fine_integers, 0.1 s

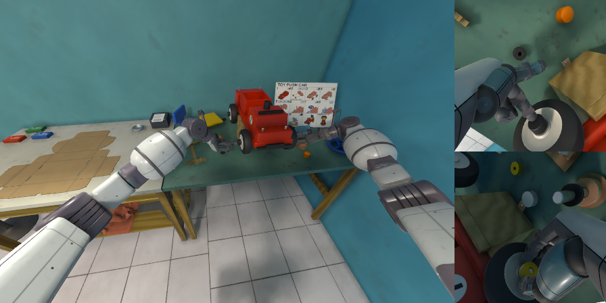R 831 -480 925, -1 100 1, 51 2 -86, 20, tips 22 38 153, 33 79 154, 9 78 154. L 826 -146 924, 6 -98 -20, -25 -21 95, 0, tips 81 -107 104, 24 -69 156, 8 -54 93. Base. Head -9 41. Camera 214 -13 1414, 74 -11 -66, -15 -99 0
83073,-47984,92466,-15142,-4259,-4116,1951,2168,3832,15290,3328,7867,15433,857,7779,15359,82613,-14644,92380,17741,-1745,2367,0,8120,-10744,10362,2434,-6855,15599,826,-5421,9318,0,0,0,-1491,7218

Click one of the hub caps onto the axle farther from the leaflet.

83168,-46634,92478,-15084,-4303,-4081,443,2593,7049,14086,3078,6105,14833,794,6274,14730,82443,-16037,92474,17664,-1805,2345,0,3417,-5193,9614,2536,-6295,15448,834,-5481,9336,0,-3,-1,-1516,7205
